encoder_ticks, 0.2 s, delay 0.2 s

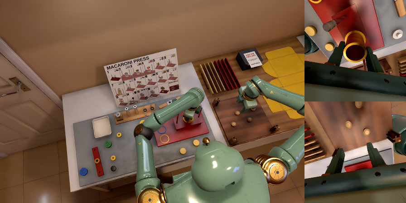R joints 122 71 -102 120 -118 114 -72, 425 -328 184, 0 0 -100, -99 11 0, 52. L joints 87 -2 -66 87 134 -149 -165, 462 -55 161, 0 1 -100, 79 -61 0, 47. Torso joints 253. Base. Camera 75 193 1240, 43 -6 -90, -26 -96 -5
3438,2851,887,3416,707,3347,1228,52,3039,2027,1298,3034,3570,350,176,47,253,0,0,2048

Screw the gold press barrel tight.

3438,2851,887,3415,707,3346,1228,52,3039,2027,1297,3033,3568,353,181,41,253,0,0,2048
